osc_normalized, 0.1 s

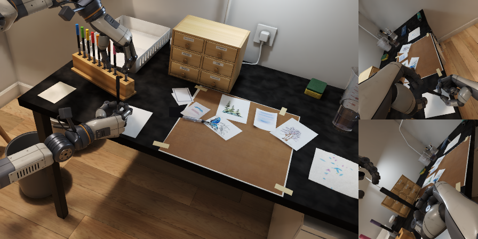R 362 317 110, -24 97 4, 97 24 0, 0, tips 18 36 106, 19 54 108, 7 45 62, -10 43 56, -22 42 51. L 354 318 233, 0 0 -100, -97 -26 0, 27, tips 15 -26 124, 24 -68 125, 6 -68 125, -10 -40 66, -21 -39 60. Camera 757 -354 712, -22 73 -64, 92 37 11

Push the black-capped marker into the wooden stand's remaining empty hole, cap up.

[0.000, 0.000, 0.000, 0.000, 0.000, 0.000, 0.99, 0.000, 0.000, 0.000, 0.000, 0.000, 0.000, 0.000, 0.000, 0.000, 0.000, 0.000, 0.000, 0.000, 0.000, 0.000, 0.015, -0.012, -0.043, -0.006, -0.004, 0.000, 0.43, 0.000, 0.000, 0.000, 0.000, 0.000, 0.000, 0.000, 0.000, 0.000, 0.000, 0.000, 0.000, 0.000, 0.000, 0.000]
